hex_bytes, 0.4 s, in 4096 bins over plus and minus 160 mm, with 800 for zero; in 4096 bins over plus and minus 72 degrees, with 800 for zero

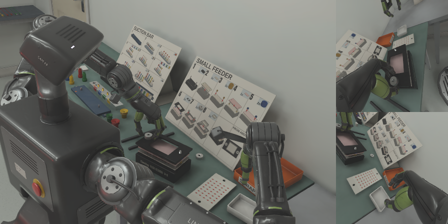R 243 601 716, 0 100 1, 28 -1 96, 40, tips 15 19 124, 23 74 125, 6 74 125, -10 40 66, -21 40 59. L -38 652 969, 0 100 1, -98 -1 22, 33, tips 15 -22 124, 24 -70 125, 7 -71 125, -10 -40 66, -21 -39 59. Base. Camera 1563, 2 50 87, 100 -5 0

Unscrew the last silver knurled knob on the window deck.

8038027FF8008008009518008008008008008008008008008008008008008008007F08108087F97FDB15A6C800800800800800800800800800800800800800800800800800800
